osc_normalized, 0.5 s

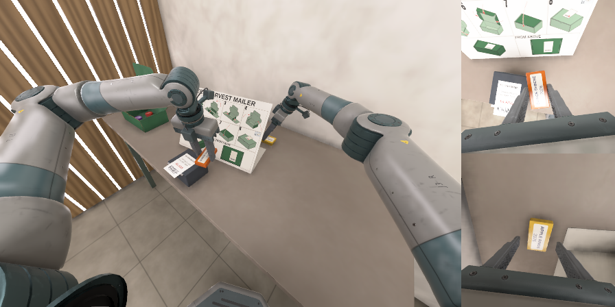R 851 -19 50, 14 35 -93, -93 37 0, 90. L 516 200 147, 20 -4 -98, -18 -98 0, 45. Base. Head 13 42. Camera 138 20 527, 72 17 -67, 23 -97 0

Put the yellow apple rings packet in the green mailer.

[0.004, 0.000, -0.119, 0.000, 0.000, 0.000, -0.41, 0.000, 0.000, 0.000, 0.000, 0.000, 0.000, 0.35, 0.000, 0.000, 0.000, 0.000, 0.000]
